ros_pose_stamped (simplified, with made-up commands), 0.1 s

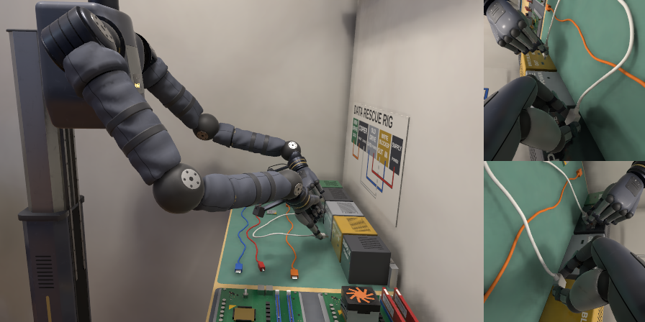R 605 -12 43, 57 -6 -82, 9 100 0, 4, tips 15 34 124, 15 62 126, 7 44 65, -10 41 58, -21 40 52. L 652 189 45, 57 -13 -81, 22 98 -1, 3, tips 23 -35 123, 16 -60 126, 6 -45 62, -10 -43 56, -22 -42 51. Base. Camera 341 -974 466, 5 97 -22, 100 -4 2
right_pose: {position: {x: 0.6051, y: -0.0118, z: 0.0432}, orientation: {x: 0.045, y: 0.952, z: -0.015, w: 0.301}}
right_gripper: {position: 0.0036}
right_thumb: {thumb_x: 0.0148, thumb_y: 0.0340, thumb_z: 0.1243}
right_index: {index_x: 0.0153, index_y: 0.0617, index_z: 0.1256}
right_middle: {middle_x: 0.0067, middle_y: 0.0435, middle_z: 0.0652}
right_ring: {ring_x: -0.0096, ring_y: 0.0407, ring_z: 0.0575}
right_little: {little_x: -0.0214, little_y: 0.0404, little_z: 0.0524}
left_pose: {position: {x: 0.6516, y: 0.1887, z: 0.0447}, orientation: {x: 0.104, y: 0.946, z: -0.036, w: 0.304}}
left_gripper: {position: 0.0028}
left_thumb: {thumb_x: 0.0227, thumb_y: -0.0345, thumb_z: 0.1232}
left_index: {index_x: 0.0163, index_y: -0.0598, index_z: 0.1263}
left_middle: {middle_x: 0.0064, middle_y: -0.0449, middle_z: 0.0624}
left_ring: {ring_x: -0.0102, ring_y: -0.0430, ring_z: 0.0558}
left_little: {little_x: -0.0221, little_y: -0.0420, little_z: 0.0506}
base: {forward: 0.0000, left: 0.0000, turn_left: 0.000}

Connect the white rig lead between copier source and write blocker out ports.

right_pose: {position: {x: 0.6144, y: -0.0128, z: 0.0430}, orientation: {x: 0.044, y: 0.952, z: -0.015, w: 0.301}}
right_gripper: {position: 0.0000}
right_thumb: {thumb_x: 0.0161, thumb_y: 0.0483, thumb_z: 0.1199}
right_index: {index_x: 0.0177, index_y: 0.0467, index_z: 0.1205}
right_middle: {middle_x: 0.0068, middle_y: 0.0445, middle_z: 0.0632}
right_ring: {ring_x: -0.0097, ring_y: 0.0410, ring_z: 0.0569}
right_little: {little_x: -0.0214, little_y: 0.0413, little_z: 0.0514}
left_pose: {position: {x: 0.6565, y: 0.1890, z: 0.0439}, orientation: {x: 0.102, y: 0.946, z: -0.036, w: 0.306}}
left_gripper: {position: 0.0000}
left_thumb: {thumb_x: 0.0208, thumb_y: -0.0615, thumb_z: 0.1112}
left_index: {index_x: 0.0216, index_y: -0.0271, index_z: 0.1102}
left_middle: {middle_x: 0.0063, middle_y: -0.0449, middle_z: 0.0623}
left_ring: {ring_x: -0.0108, ring_y: -0.0439, ring_z: 0.0551}
left_little: {little_x: -0.0217, little_y: -0.0420, little_z: 0.0505}
base: {forward: 0.0001, left: 0.0000, turn_left: 0.000}
